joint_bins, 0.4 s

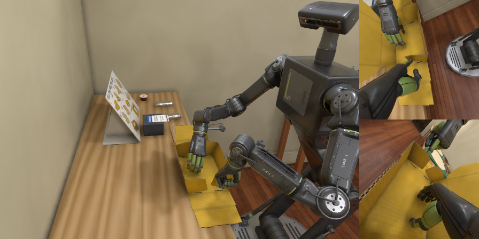R joints 32 22 -43 91 56 -66 -49, 479 -39 818, 21 -1 -98, 12 99 2, 58, tips 15 10 124, 21 84 125, 4 82 125, -12 84 121, -27 85 109. L joints 29 36 -30 111 55 -102 -23, 391 209 875, -17 36 -92, -37 84 40, 0, tips 32 -81 91, 25 -143 98, 5 -40 64, -10 -38 58, -21 -37 54. Torso joints 455. Base. Camera 714 904 1565, -14 -87 -47, -99 15 2

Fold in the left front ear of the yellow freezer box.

128 128 128 128 128 128 128 148 128 129 129 128 128 128 128 128 128 128 128 128 128 128 128 164 120 74 132 140 115 155 0 128 128 128 133 127 126 128 128 128 128 128 128 128 128 128 128 128 128 128
